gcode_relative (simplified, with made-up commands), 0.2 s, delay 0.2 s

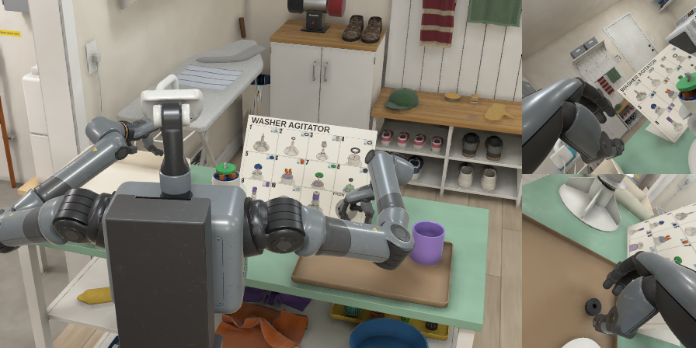R 565 -419 71, 0 -1 -100, 44 90 -1, 42, tips 17 18 123, 26 76 124, 6 76 124, -13 40 67. L 604 143 285, 46 -36 -81, -64 50 -58, 36, tips 17 -20 123, 26 -73 124, 6 -73 124, -15 -73 121. Base. Camera -1220 -272 1161, 88 7 -46, 8 -100 1

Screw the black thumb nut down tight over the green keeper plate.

T1 G91 G1 X0.3 Y1.3 Z-15.7 A0.0 B0.0 C0.0 S41.5
